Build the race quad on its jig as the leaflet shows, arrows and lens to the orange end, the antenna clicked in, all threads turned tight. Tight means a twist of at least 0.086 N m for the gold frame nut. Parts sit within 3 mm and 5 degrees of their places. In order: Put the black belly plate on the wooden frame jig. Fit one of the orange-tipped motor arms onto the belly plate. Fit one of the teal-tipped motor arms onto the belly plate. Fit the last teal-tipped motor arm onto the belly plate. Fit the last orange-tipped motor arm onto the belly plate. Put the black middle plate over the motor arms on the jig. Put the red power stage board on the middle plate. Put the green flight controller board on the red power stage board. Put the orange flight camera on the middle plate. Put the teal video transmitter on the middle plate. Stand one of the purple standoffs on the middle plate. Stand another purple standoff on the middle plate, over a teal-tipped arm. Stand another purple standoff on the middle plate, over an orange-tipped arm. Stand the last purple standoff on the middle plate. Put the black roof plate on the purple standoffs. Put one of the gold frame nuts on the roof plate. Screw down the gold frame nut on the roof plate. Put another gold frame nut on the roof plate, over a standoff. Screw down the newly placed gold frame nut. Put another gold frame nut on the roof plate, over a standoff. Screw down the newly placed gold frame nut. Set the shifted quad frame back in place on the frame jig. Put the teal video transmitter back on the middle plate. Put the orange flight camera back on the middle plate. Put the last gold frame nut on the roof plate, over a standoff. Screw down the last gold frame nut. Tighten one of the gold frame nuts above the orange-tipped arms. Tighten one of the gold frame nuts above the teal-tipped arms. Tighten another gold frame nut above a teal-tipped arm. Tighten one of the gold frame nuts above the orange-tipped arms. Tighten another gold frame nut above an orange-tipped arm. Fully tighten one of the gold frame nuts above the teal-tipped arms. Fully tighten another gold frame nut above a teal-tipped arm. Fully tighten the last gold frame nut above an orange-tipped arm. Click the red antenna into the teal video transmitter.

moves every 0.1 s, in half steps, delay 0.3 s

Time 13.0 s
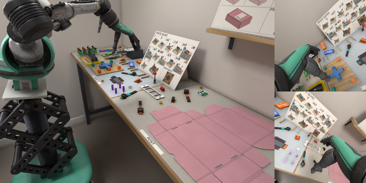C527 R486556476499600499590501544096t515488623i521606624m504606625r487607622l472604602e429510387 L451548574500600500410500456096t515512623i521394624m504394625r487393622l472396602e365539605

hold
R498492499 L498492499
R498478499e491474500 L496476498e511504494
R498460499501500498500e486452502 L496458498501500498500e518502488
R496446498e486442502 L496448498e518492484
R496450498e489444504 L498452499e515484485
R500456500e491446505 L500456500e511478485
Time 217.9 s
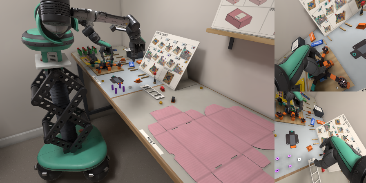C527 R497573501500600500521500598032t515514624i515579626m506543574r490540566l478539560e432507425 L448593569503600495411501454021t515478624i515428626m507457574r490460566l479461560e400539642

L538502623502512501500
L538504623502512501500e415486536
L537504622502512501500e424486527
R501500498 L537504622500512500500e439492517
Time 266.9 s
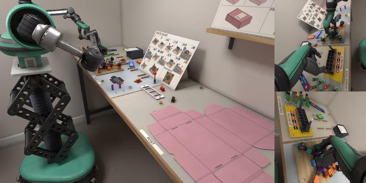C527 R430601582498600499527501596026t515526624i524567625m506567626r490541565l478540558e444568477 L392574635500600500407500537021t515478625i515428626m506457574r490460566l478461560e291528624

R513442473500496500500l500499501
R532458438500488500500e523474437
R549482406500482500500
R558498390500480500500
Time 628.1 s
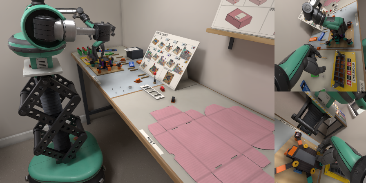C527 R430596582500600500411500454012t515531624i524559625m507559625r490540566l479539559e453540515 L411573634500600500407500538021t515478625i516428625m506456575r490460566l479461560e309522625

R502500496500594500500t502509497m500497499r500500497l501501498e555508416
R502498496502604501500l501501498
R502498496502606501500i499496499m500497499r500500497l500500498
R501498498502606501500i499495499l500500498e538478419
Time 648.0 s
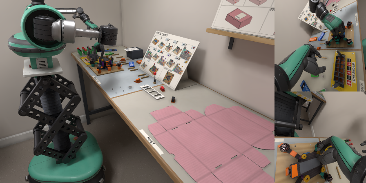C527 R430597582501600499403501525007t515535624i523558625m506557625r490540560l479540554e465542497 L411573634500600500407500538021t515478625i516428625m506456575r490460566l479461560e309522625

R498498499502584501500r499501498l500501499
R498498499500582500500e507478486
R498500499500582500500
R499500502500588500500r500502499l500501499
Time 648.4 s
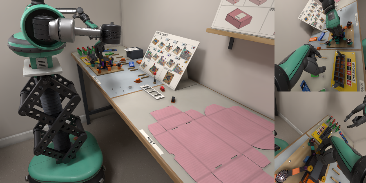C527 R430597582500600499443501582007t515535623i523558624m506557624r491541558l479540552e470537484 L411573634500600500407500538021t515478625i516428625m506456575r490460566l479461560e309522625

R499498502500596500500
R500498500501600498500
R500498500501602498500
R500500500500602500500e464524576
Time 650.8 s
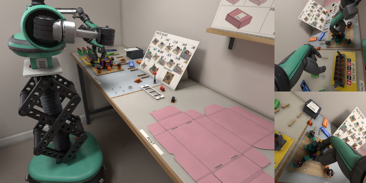C527 R430596582500600500593500536016t515531624i523563625m506562625r490543556l478541551e459545505 L411573634500600500407500538021t515478625i516428625m506456575r490460566l479461560e309522625

R500496500r500498504l501499504
R498488499
R498480499500498500500l500501503
R501478498500486500500r500500502e513480489
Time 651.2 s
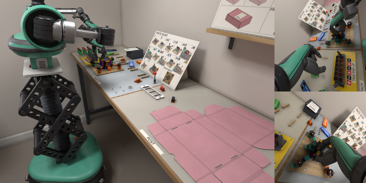C527 R430596582500600500593500536021t515529624i523565625m506565625r490541561l478539555e459545505 L411573634500600500407500538021t515478625i516428625m506456575r490460566l479461560e309522625

R505478496500470500500l500500501e523472474
R505486491500450500500r500501501
R506494489500434500500
R508498489500420500500
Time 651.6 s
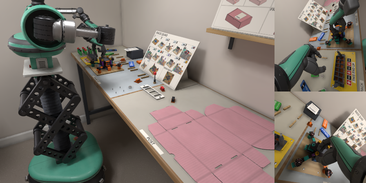C527 R430593582500600500592500540022t514528625i523565625m506565626r490540565l479539559e460543505 L411573634500600500407500538021t515478625i516428625m506456575r490460566l479461560e309522625

R509498487499412502500e535482417
R507500486499410502500e529478418
R509500487502410501500
R508498489501408503500
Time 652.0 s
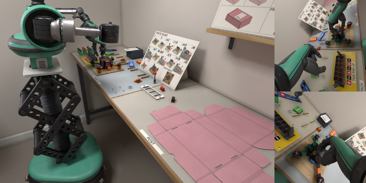C527 R431591580501600500564500577022t514528625i523565625m506565626r490540566l478539560e467539492 L411573634500600500407500538021t515478625i516428625m506456575r490460566l479461560e309522625

R509498487499408502500
R508498489502412501500
R507500490501416503500
R507500490499416502500
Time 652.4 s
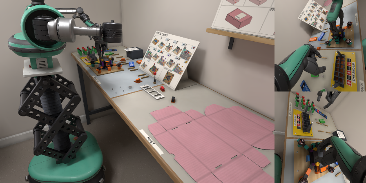C527 R433592577501600499503501600022t514528625i523565625m506565626r490540566l478539560e472535478 L411573634500600500407500538021t515478625i516428625m506456575r490460566l479461560e309522625

R508498489499410502500
R507498488500408500500
R507500488502408501500e486516552
R507500488500408500500e483504563
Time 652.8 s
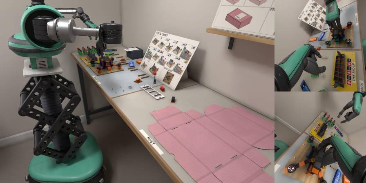C527 R435591574501600499443501582022t514528625i523565625m506565626r490540566l478539560e472536476 L411573634500600500407500538021t515478625i516428625m506456575r490460566l479461560e309522625

R507500488500408500500e478502568
R505500487498414499500e476498567
R506500489498420499500e475496561
R505502491498434499500e477492551
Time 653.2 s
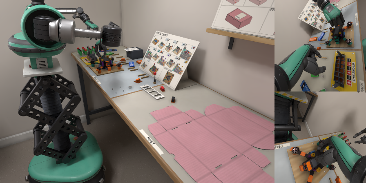C527 R436591572500600500404500528022t514528625i523565625m506565626r490540566l478539560e470540486 L411573634500600500407500538021t515478625i516428625m506456575r490460566l479461560e309522625

R504504493498448499500
R504506493499464497500
R502508496499478497500
R501506498500490500500
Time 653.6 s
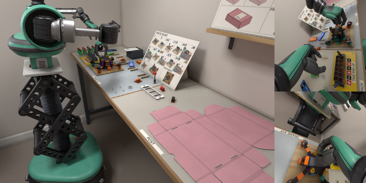C527 R437591569499600500404499471022t514528625i523565625m506565626r490540566l478539560e465539498 L411574634500600500407500538021t515478625i516428625m506456575r490460566l479461560e309522625

hold
hold
R500506500
R502512501501500498500
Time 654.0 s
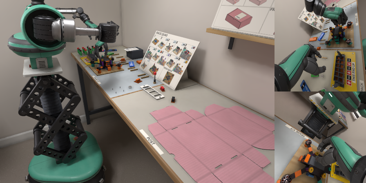C527 R438593569500600500411500454022t514528625i523565625m506565626r490540566l478539560e463539502 L411573634500600500407500538021t515478625i516428625m506456575r490460566l479461560e309522625

R502516501
R500514500
hold
hold
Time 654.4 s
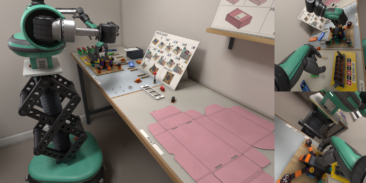C527 R438594569500600500412500453022t514528625i523565625m506565626r490540566l478539560e463540502 L411573634500600500407500538021t515478625i516428625m506456575r490460566l479461560e309522625

hold
R500500500
Rt501504500i500498500m500497500
Rt501506500i500496500m500495500
R500500500t500506500m500494500
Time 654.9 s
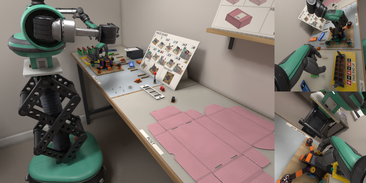C527 R438596569500600500412500453022t514528625i523565625m506565626r490540566l478539560e462541502 L411573634500600500407500538021t515478625i516428625m506456575r490460566l479461560e309522625

Rt500505500i500496500m500494500
Rt500504499i500496500m500500499
Rt500501500i500496500
R500500500500504500500t500504499i500500499m500496499
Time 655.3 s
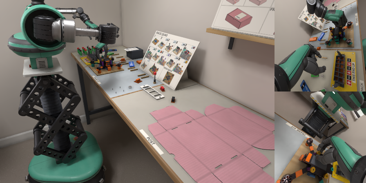C527 R438596569500600500412500453012t515534625i523561625m506561626r490540566l478539560e462541502 L411573634500600500407500538021t515478625i516428625m506456575r490460566l479461560e309522625

R500500500500522500500t500508498i500499499m500493498r500500498l501501498
R502500501500544500500t500507498r500500497e519502465
R503500499500572500500t500507497i499497499r500500497l501500497
R504500497500594500500t501507498i499496499r500500497l500500498
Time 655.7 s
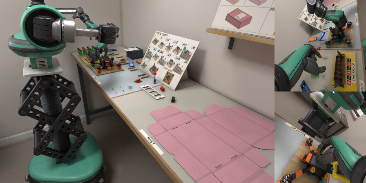C527 R438596569500600500410500456009t515535625i524560625m506560626r490540566l478539560e462541502 L411573634500600500407500538021t515478625i516428625m506456575r490460566l479461560e309522625

R504500497500604500500t501508497m499495498r500500497l500500498e532504404
R503500499502608501500t501509497i499495498m499494498r500500497l500500498
R503500499502608501500i499494498r500500497l501501498
R503500499502606501500m500495498l500501498e514474422
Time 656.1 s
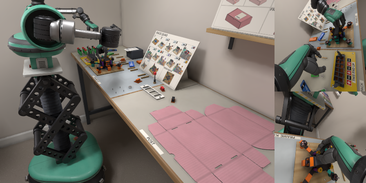C527 R438596569501600500401501511007t515537624i524560625m506559625r490540562l479540556e468543490 L411573634500600500407500538021t515478625i516428625m506456575r490460566l479461560e309522625

R504500500503598499500r500501497l500501498
R502500501503588499500e505476460
R502500501502584501500l500501498
R502500501500586500500
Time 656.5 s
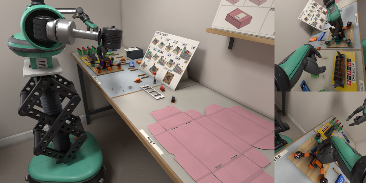C527 R438596568500600499437501578006t516538624i524561625m506557625r490540559l479541554e472540472 L410573634500600500407500538021t515478625i516428625m506456575r490460566l479461560e309522625

R502500501500588500500m500497499r499501499
R502500501501594498500
R502500501501602498500
R504500502501608498500
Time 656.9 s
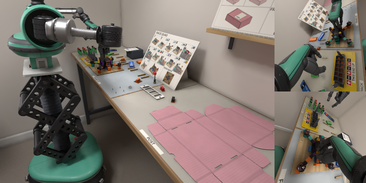C527 R438596568500600499495501600006t516537624i524560625m506557625r490541557l478542552e473537466 L410573634500600500407500538021t515478625i516428625m506456575r490460566l479461560e309522625

R504500502501606498500
R504500502501586498500
R503500499498562499500e481516558
R503500499498534499500
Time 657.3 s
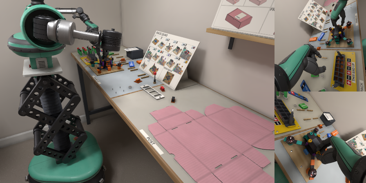C527 R438596568500600500564500577007t516536624i524559625m506556625r490542556l478542551e471544475 L410573634500600500407500538021t515478625i516428625m506456575r490460566l479461560e309522625

Rt501512497m500499500r500501500
hold
hold
R504500502t501509497i499497499
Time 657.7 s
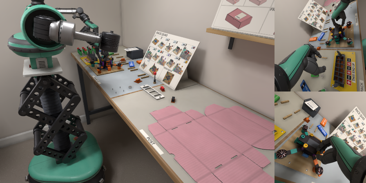C527 R438596568500600501588499547007t515535624i524558624m506556625r490542556l478542551e467548487 L410573634500600500407500538021t515478625i516428625m506456575r490460566l479461560e309522625

R502498505497498501500t500503499i500499500m500499500
R502498505497480501500t500499500i500501500m500501500
R503498504500454500500t500499500
R504500500500426500500t501499500i500503500m500502500
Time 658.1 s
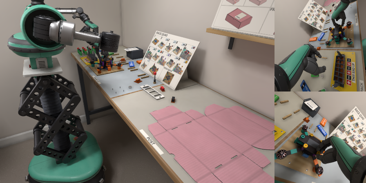C527 R438596568501600501588499547007t515535624i524559625m506557626r490543556l478542551e467548488 L410573634500600500407500538021t515478625i516428625m506456575r490460566l479461560e309522625

R503500499498404499500t500499499i500503500m500503500e524468420
R503500499498394499500t500496499i500506500m500507500r500499501l500499501
R503498499499394502500r500500503l500498504
R503498499499400502500i500502501r500499504l500499503e509458457
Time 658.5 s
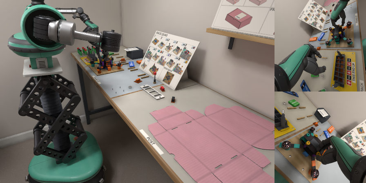C527 R438596569501600500563500577013t515531625i524561625m506558626r490543556l478542551e470546480 L411573634500600500407500538021t515478625i516428625m506456575r490460566l479461560e309522625

R502498501501408503500t500499500r500498507l501498503
R502496501501414503500l501498503
R502498501502416501500r500499505l501499503
R501498503502416501500t500501500r500500502
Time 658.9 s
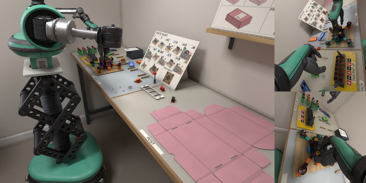C527 R438596569501600499494501600022t515528624i524565625m506565626r490541560l478540555e473538468 L411573634500600500407500538021t515478625i516428625m506456575r490460566l479461560e309522625

R499500502499410502500l500500502
R499498502499400502500e490522562
R497500501499394502500l500500501
R497500501500392500500i500501500
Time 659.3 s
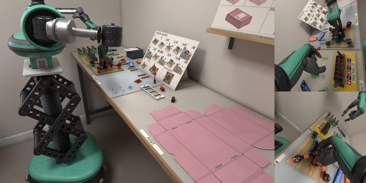C527 R438596569501600500437501577022t515528624i524565626m506565626r490540565l479539558e473537469 L411573634500600500407500538021t515478625i516428625m506456575r490460566l479461560e309522625

R498500499500394500500r500500501e472500592
R498500499500396500500
R498500499498412499500e468480578
R500500500499436497500
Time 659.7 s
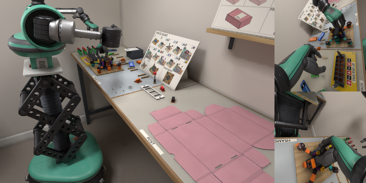C527 R438596569500600500401500511021t515528624i524565626m506565626r490540566l478538559e469542485 L411573634500600500407500538021t515478625i516428625m506456575r490460566l479461560e309522625

R502500501499464497500
hold
R501500498
hold
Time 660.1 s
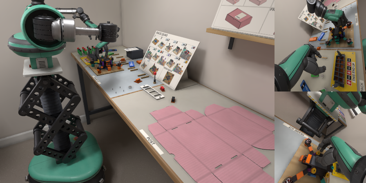C527 R438596569500600500410500456022t515528624i524566626m506565626r490540566l478538559e463539501 L411574634500600500407500538021t515478625i516428625m506456575r490460566l479461560e309522625

Rt500501500i500497500m500497500
R498500499t500504500i500494500m500494500
R499502497
R499502497t500504501i500494500m500495500
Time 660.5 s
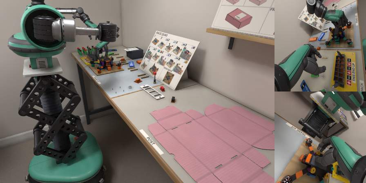C527 R438596569500600500412500453022t515529624i524566626m506565626r490540566l478538559e462539502 L411573634500600500407500538021t515478625i516428625m506456575r490460566l479461560e309522625

Rt500504501
Rt500505500
R500500500500502500500t500505498i499497499m500497498r500500499
R500500500500520500500t500507498i499496499m500495498r500500497l501501498
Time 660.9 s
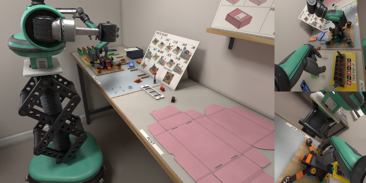C527 R438596569500600500411500454011t515532625i524559626m506558626r490540566l478538559e463539502 L411573634500600500407500538021t515478625i516428625m506456575r490460566l479461560e309522625

R500500500500542500500e518500466
R501500498500570500500t501508497i499495498m500495498r500500497l501500497
R503500499502592501500r500500497l500500498
R503498499502604501500i499496499m500495498r500500497l500500498e534498405
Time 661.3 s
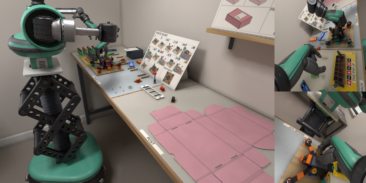C527 R438596569500600500407500463008t515534625i524556626m506557625r490540565l479539558e463539501 L411574634500600500407500538021t515478625i516428625m506456575r490460566l479461560e309522625

R503498499502606501500t501510497i499495498m500494497r500500497l500501498
R504498500502608501500t501511497i499494498m500493497r500500497l501501498
R504498502503606499500l500501498e515468424
R502498501503596499500i499493498r500501498l500501498
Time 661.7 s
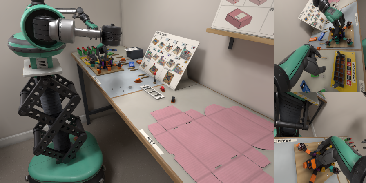C527 R438596568501600499404501529007t515535624i524557626m506557626r490540561l479539555e470540485 L411573634500600500407500538021t515478625i516428625m506456575r490460566l479461560e309522625

R502498501502586501500r500501498
R502498501502580501500
R502498501500578500500r500501499l500501499e501496489
R500498500500580500500
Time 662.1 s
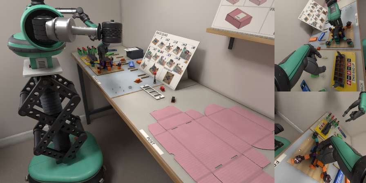C527 R438596568501600500448501586006t515535624i524556626m507557625r490540558l479541552e473534470 L410573634500600500407500538021t515478625i516428625m506456575r490460566l479461560e309522625

R500500500500586500500
R500500500501596498500i498494498r499501499
R499498502501604498500e491526565
R499498502503608499500
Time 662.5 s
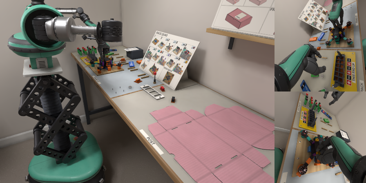C527 R438596568500600499504501600006t515535624i525556626m507556625r490541557l478542551e473532468 L411573634500600500407500538021t515478625i516428625m506456575r490460566l479461560e309522625

R500498500503596499500e479524582
R498498499500574500500
R498498499498546499500t501510497i498495498m499495498r500501499
R498498499498522499500
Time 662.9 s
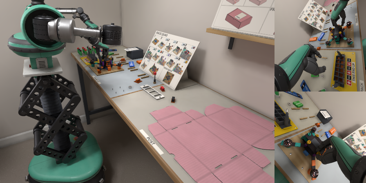C527 R438596569500600501571500570006t515534624i524556626m507556625r490542556l478542551e471538480 L411573634500600500407500538021t515478625i516428625m506456575r490460566l479461560e309522625

Rt501509497
Rt501507498i499496498m500496498
Rt501508498r500500501
R500498500t501504499i500498499m500498499
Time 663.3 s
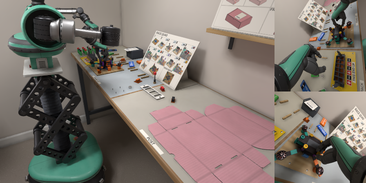C527 R438596569501600500589499546007t515534624i524556626m506556625r490543556l478542551e468542489 L411573634500600500407500538021t515478625i516428625m506456575r490460566l479461560e309522625

Rt500501500i500500501m499500500r500500499
Rt500499500i500501500m500501500r500500499
Rt500499500i499501500m500502500
R500498500t500498500i499502500m500502500
Rt500497500i500503500m500503500
Rt500494500i500508500m500507500r500500503l500498502
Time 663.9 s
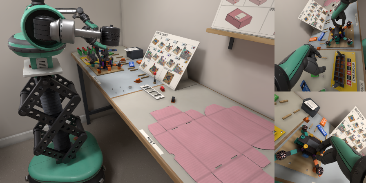C527 R438596569501600500589499546010t515533625i524558626m505558626r490543556l478542551e468541490 L411573634500600500407500538021t515478625i516428625m506456575r490460566l479461560e309522625

Rt500497500r500499504l500499503
Ri500504500m501504500r500497504l501498506
Rr500498505
R501500498500488500500r500500504l500500503
